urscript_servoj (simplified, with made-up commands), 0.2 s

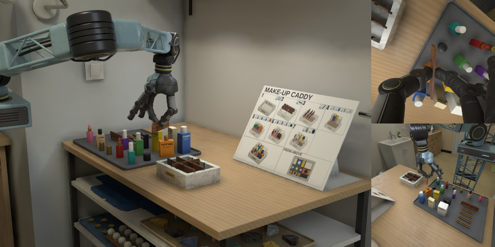R joints 69 77 88 114 -73 81 -79, 619 -127 158, -5 10 -99, -53 84 11, 0, tips 0 -12 176, 30 103 173, 0 10 177, -30 96 176. Torso joints 531. Camera -156 -1680 544, 48 85 -22, 87 -50 -1
servoj([1.2078, 1.3423, 1.5327, 1.9866, -1.2663, 1.4159, -1.3839])
rq_move(255)
set_thumb([0.000, -0.012, 0.176])
set_index([0.030, 0.103, 0.173])
set_middle([0.000, 0.010, 0.177])
set_ring([-0.030, 0.096, 0.176])
set_torso([0.531])

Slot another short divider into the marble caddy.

servoj([1.3032, 1.3304, 1.5285, 1.9593, -1.2578, 1.4139, -1.3108])
set_thumb([0.000, 0.000, 0.171])
set_middle([0.000, -0.007, 0.169])
set_ring([-0.030, 0.095, 0.176])
set_torso([0.530])
